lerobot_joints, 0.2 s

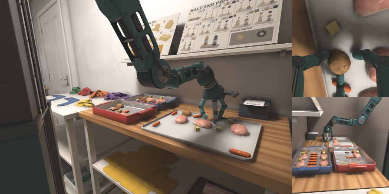R joints -12 22 75 -19 -58 -150, 577 74 21, 7 0 -100, -97 23 -6, 56, tips 0 -36 153, 32 19 152, -31 18 152. Torso joints 777. Base. Camera -15 -389 270, 45 87 -19, 88 -46 -5
{"j1.pos": -12.2, "j2.pos": 21.9, "j3.pos": 75.3, "j4.pos": -19.4, "j5.pos": -57.8, "j6.pos": -149.9, "grip.pos": 38, "thumb_x.pos": 0.0, "thumb_y.pos": -35.5, "thumb_z.pos": 152.6, "index_x.pos": 32.3, "index_y.pos": 18.6, "index_z.pos": 151.9, "middle_x.pos": -31.3, "middle_y.pos": 18.1, "middle_z.pos": 152.5, "t1.pos": 776.8, "forward.pos": 0.0, "left.pos": 0.0, "turn_left.pos": 0.0}

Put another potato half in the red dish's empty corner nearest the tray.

{"j1.pos": -12.2, "j2.pos": 21.9, "j3.pos": 74.8, "j4.pos": -19.3, "j5.pos": -57.1, "j6.pos": -149.7, "grip.pos": 33, "thumb_x.pos": 0.0, "thumb_y.pos": -30.5, "thumb_z.pos": 152.6, "index_x.pos": 29.4, "index_y.pos": 17.3, "index_z.pos": 152.1, "middle_x.pos": -27.3, "middle_y.pos": 16.1, "middle_z.pos": 152.5, "t1.pos": 776.5, "forward.pos": -0.1, "left.pos": 0.0, "turn_left.pos": 0.0}
